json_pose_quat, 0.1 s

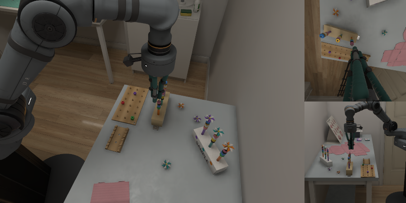R 626 28 175, -2 1 -100, 58 -82 -2, 13. Base. Camera 536 -385 647, 12 63 -77, 99 -17 1
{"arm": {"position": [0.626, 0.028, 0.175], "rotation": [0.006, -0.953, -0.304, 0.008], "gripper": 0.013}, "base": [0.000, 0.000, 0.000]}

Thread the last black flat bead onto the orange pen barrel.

{"arm": {"position": [0.648, 0.041, 0.178], "rotation": [0.003, -0.952, -0.305, 0.002], "gripper": 0.000}}
